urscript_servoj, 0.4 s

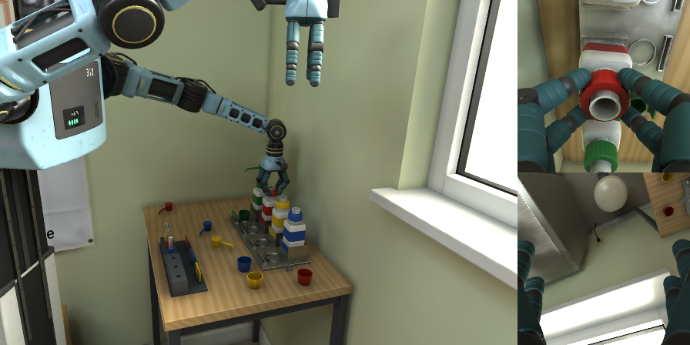R joints 123 -6 -130 16 -41 111 109, 577 -114 601, 0 0 -100, 0 100 0, 112, tips 19 -66 131, 19 66 131, -19 66 131, -19 -66 131. L joints 68 53 -90 47 -88 69 -160, 522 503 159, -1 1 -100, -90 -44 1, 21, tips 19 19 130, 19 -18 130, -19 -20 130, -19 21 130. Torso joints 873. Base. Camera 553 -787 642, -6 95 -31, 100 7 4
servoj([2.1489, -0.0961, -2.2660, 0.2822, -0.7136, 1.9402, 1.9042]) # right
rq_move(0) # right
set_thumb([0.019, -0.066, 0.131]) # right
set_index([0.019, 0.066, 0.131]) # right
set_middle([-0.019, 0.066, 0.131]) # right
set_ring([-0.019, -0.066, 0.131]) # right
servoj([1.1948, 0.9282, -1.5746, 0.8223, -1.5418, 1.2017, -2.7930]) # left
rq_move(207) # left
set_thumb([0.019, 0.019, 0.130]) # left
set_index([0.019, -0.018, 0.130]) # left
set_middle([-0.019, -0.020, 0.130]) # left
set_ring([-0.019, 0.021, 0.130]) # left
set_torso([0.873])
set_base([0.000, 0.000, 0.0000])

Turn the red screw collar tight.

servoj([2.1483, -0.0969, -2.2661, 0.2802, -0.7138, 1.9410, 1.9035]) # right
servoj([1.1935, 0.9273, -1.5728, 0.8200, -1.5389, 1.2011, -2.8015]) # left
rq_move(185) # left
set_thumb([0.019, 0.025, 0.130]) # left
set_index([0.019, -0.024, 0.130]) # left
set_middle([-0.019, -0.026, 0.130]) # left
set_ring([-0.019, 0.027, 0.130]) # left
set_base([0.000, 0.000, 0.0001])
